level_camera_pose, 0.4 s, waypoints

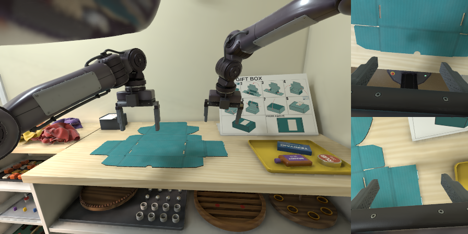R 174 193 640, 0 94 34, 98 8 -20, 110. L -128 169 523, 0 100 0, 99 0 -13, 110. Base. Camera 304, -1 26 97, 100 5 0
R544548410500594534598508480110 L468542381500600500599500487110 B500500500

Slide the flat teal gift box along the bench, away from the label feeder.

R540544415505593537599500487110
